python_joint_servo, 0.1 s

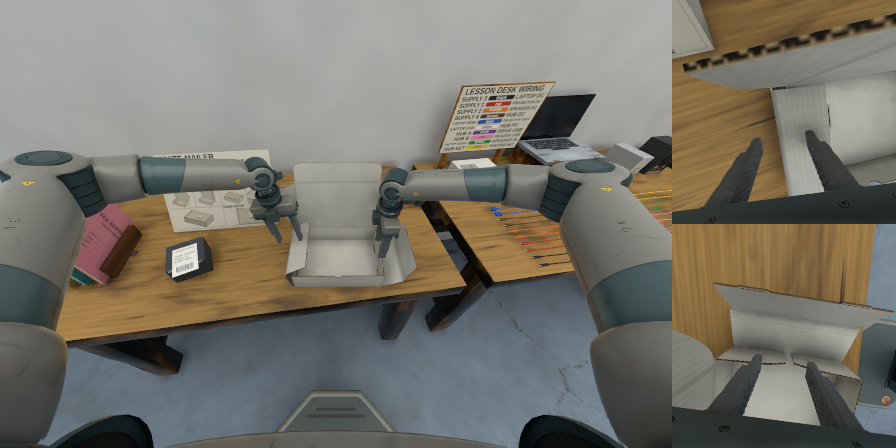R joints 84 32 -105 97 -98 73 -23, 605 -153 81, 0 0 -100, -100 -1 0, 63. L joints 88 36 -106 97 -89 65 -120, 620 159 109, 0 -16 -99, 0 -99 16, 62. Torso joints 773. Base. Head 0 47. Camera 133 1 698, 68 0 -73, 0 -100 0
right.servo_j([1.471, 0.554, -1.825, 1.699, -1.702, 1.275, -0.408])
right.gripper.move(0.063)
left.servo_j([1.535, 0.629, -1.852, 1.686, -1.553, 1.132, -2.100])
left.gripper.move(0.062)
torso.move(0.773)
base.move(0.000, 0.000, 0.000)
head.move(0.000, 0.819)

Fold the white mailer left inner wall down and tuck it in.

right.servo_j([1.460, 0.549, -1.829, 1.681, -1.702, 1.270, -0.420])
right.gripper.move(0.064)
left.servo_j([1.529, 0.479, -1.912, 1.624, -1.629, 1.207, -1.978])
